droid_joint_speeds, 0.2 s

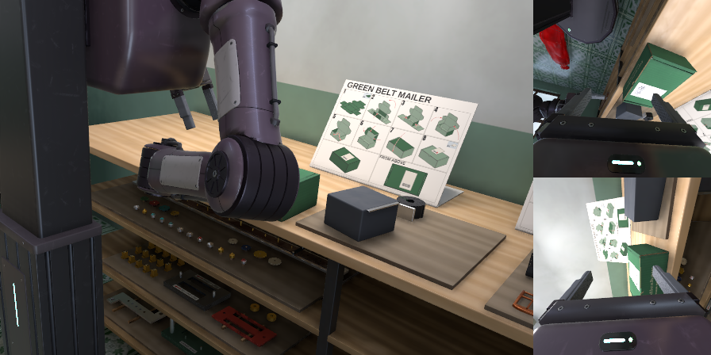R joints -29 35 -66 120 68 7 -84, 308 -103 948, 98 5 -17, -17 -1 -98, 110. L joints 59 62 -68 142 -72 -15 90, 314 92 1015, 13 -40 -91, 95 31 0, 110. Torso joints 812. Base. Camera -464 -748 1282, 73 60 -33, 65 -75 8

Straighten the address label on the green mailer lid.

done
